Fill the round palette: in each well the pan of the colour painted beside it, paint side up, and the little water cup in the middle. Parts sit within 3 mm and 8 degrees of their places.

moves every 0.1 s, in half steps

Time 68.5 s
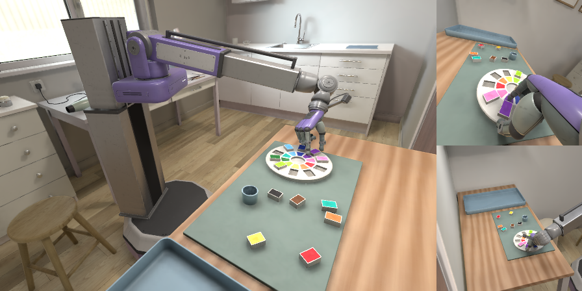C529 R575602420516592464411497454025t515515622i515577623m507534579r492530571l482531564e567553462

Rm499501506r499501503l500500504
R498492499t500503500r499501503
R497482497r500501503l501501502
R494470484500496500500m500501502r500501503l501501502
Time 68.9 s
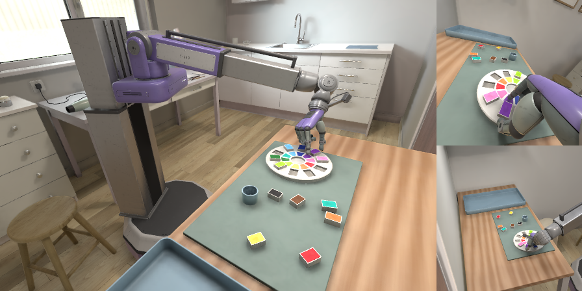C529 R575601420516592464411497454023t515518622i515577623m506535585r491531576l482531568e566552462

R490462460501490498500m500502502
R484466436499484498500t500501500i500495500l500501502
R478478411499480498500t500504500m500501501
R477490401499478498500
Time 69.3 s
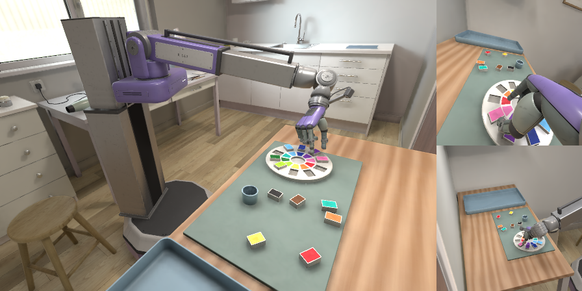C529 R573596411519592465415498448022t515518622i515575623m506536587r491531578l482532570e561547454

R474496396497476497500t500504500
R474498396497476497500
R472498393497476497500
R475498392497476495500
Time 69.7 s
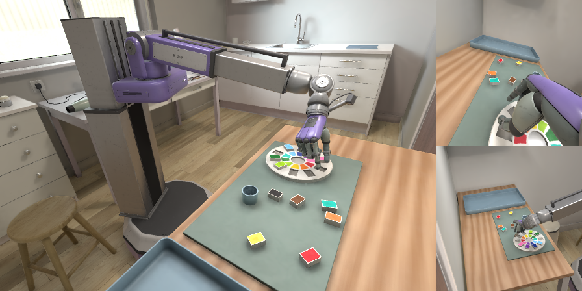C529 R568595388527591468426498433017t515523622i515572623m506536587r491532578l482532570e552546437

R474498394497476495500
R474500396499476496500
R472500393499474498500
R474506396497476497500
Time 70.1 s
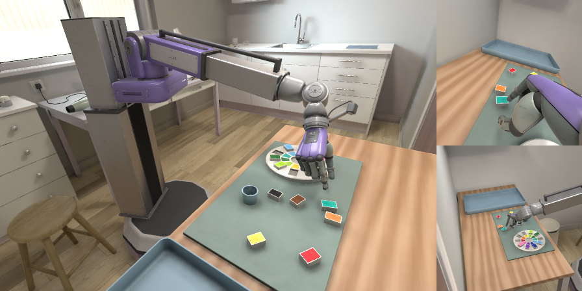C529 R564595367534590473438500422017t515523622i515572623m506536587r491532578l482532570e542547420

R477516401497476495500
R479524416499480496500
R483524438499486498500
R491516464499492498500
